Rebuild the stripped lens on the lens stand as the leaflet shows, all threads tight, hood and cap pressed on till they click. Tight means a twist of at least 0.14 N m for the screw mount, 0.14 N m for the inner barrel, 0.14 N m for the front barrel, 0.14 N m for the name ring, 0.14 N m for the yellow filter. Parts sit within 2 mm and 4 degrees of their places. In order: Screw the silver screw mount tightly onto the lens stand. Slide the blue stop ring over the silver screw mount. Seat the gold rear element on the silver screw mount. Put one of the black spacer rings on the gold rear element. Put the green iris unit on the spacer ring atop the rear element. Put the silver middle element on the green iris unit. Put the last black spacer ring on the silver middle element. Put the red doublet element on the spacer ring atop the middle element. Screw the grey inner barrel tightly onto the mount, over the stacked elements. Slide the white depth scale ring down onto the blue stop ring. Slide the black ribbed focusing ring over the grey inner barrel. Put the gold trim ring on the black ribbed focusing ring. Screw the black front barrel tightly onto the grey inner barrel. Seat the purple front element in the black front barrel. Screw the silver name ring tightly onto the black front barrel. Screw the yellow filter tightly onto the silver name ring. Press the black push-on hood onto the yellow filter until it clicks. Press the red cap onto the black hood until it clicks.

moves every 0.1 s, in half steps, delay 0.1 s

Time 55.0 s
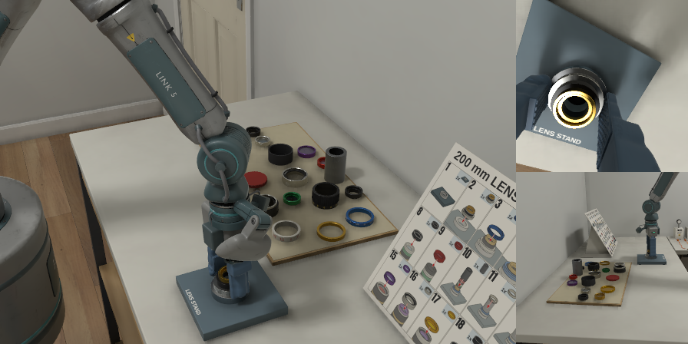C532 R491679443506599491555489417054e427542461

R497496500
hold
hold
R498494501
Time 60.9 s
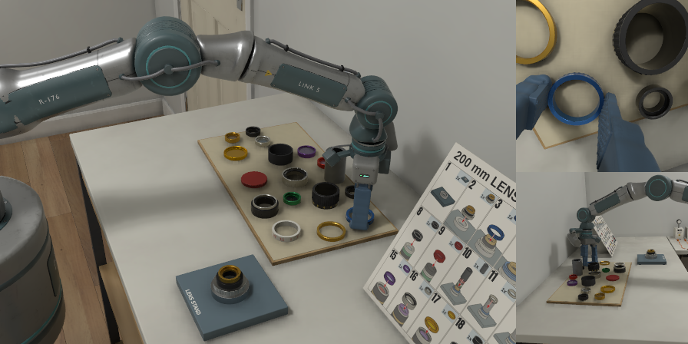C532 R552685511502599510520490597054e461593490

R487446490
R473436481
R453430464
R433434447
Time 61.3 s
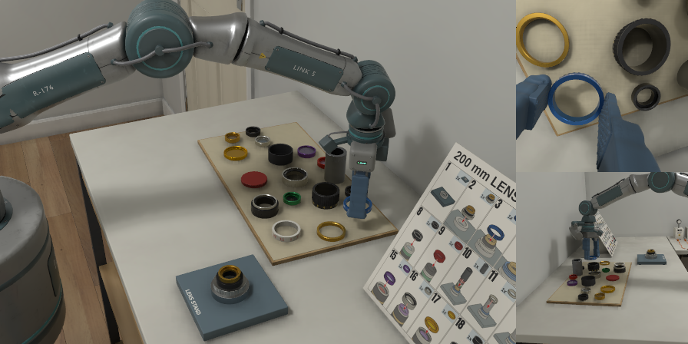C532 R549675509503599511520489597054e458584488

R417444431
R409456425
R407468422
R404474419
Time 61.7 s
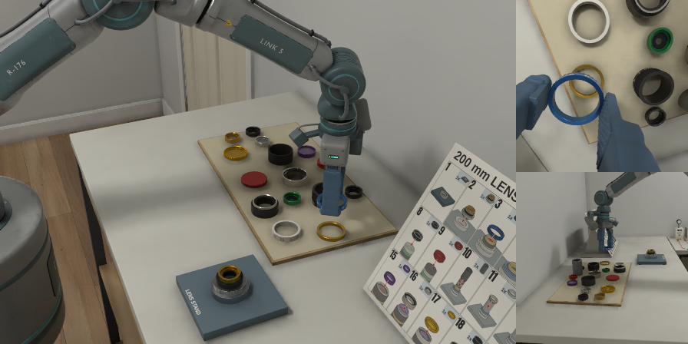C532 R533665495503599511520489597054e447562482

R401482419
R401488419
R401494419
R404498419
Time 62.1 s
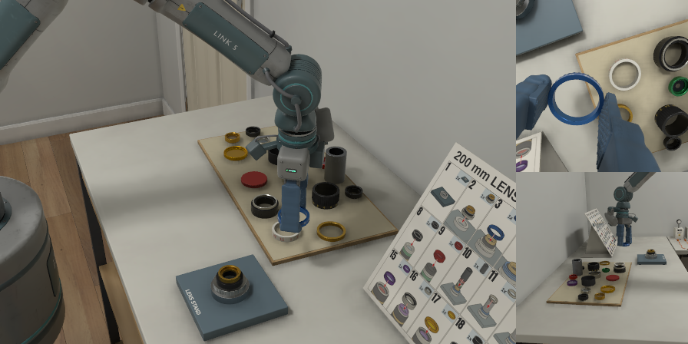C532 R514663478503599511520489597054e434547474

R407506422
R411510427
R423516437
R437518448
